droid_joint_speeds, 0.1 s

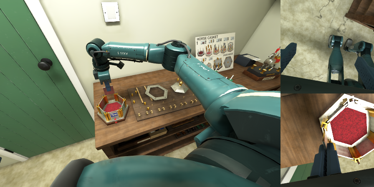R joints 90 21 -89 74 -91 91 153, 547 -97 129, 2 -1 -100, -98 18 -2, 2. L joints -7 130 21 133 127 -71 47, 304 263 233, 1 0 -100, 0 -100 0, 110. Torso joints 372. Base. Head -29 43. Camera 101 -40 484, 63 -36 -69, -49 -87 0

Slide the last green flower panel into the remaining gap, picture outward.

[-0.05, 0.03, -0.01, 0.03, -0.03, -0.06, 0.01, 1.00, 0.00, 0.00, 0.00, 0.00, 0.00, 0.00, 0.00, 0.00, 0.000, 0.000, 0.000, 0.00, 0.00, 0.00]
